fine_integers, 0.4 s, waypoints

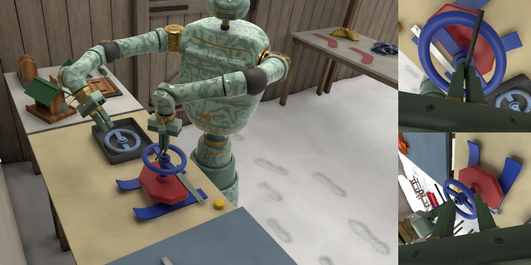R 599 -159 1087, -1 71 -70, -1 -70 -71, 30. L 513 26 1026, 0 0 -100, 24 -97 0, 5. Base. Camera 1384 600 1788, -75 -38 -55, -50 86 8
59918,-15868,108652,-23464,93,205,2992,51282,2577,102628,31178,3723,-67,520,0,0,0

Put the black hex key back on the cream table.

58816,-13067,108581,-23465,94,202,2692,49898,2328,104575,28097,2261,-299,0,5,7,1
